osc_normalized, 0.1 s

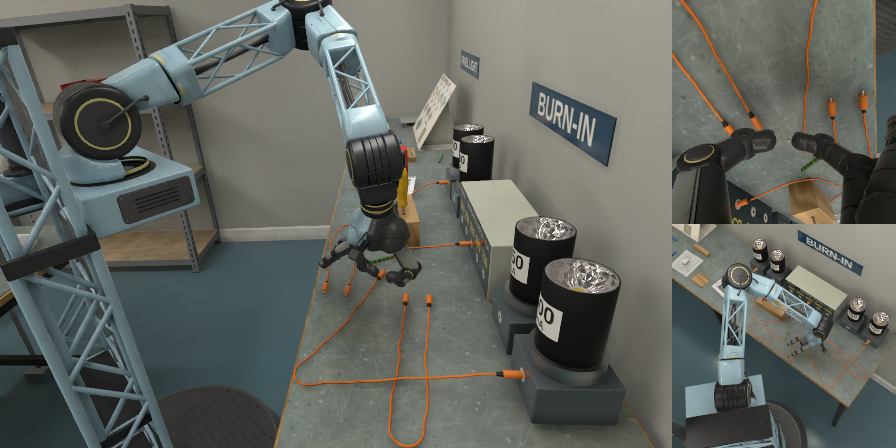R 400 -405 62, 18 14 -97, -24 97 10, 17, tips 0 -21 158, 30 125 157, 0 19 160, -30 124 157. Base. Camera -148 -926 547, 58 69 -43, 74 -67 -8

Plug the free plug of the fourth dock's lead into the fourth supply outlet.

[0.033, 0.090, -0.049, -0.004, -0.002, 0.072, 0.77, 0.000, 0.000, 0.000, 0.000, 0.000, 0.000, 0.000, 0.000, 0.000, 0.000, 0.000, 0.000, 0.000, 0.000, 0.000]
